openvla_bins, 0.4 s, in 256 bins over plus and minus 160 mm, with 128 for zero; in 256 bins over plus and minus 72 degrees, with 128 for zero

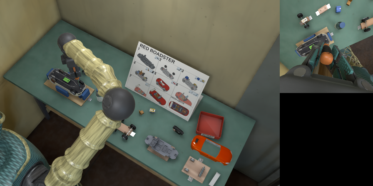R -331 -110 1609, -2 52 86, 24 83 -50, 28. Camera 2355, 1 -50 -87

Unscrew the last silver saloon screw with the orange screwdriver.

128 128 128 127 161 185 44
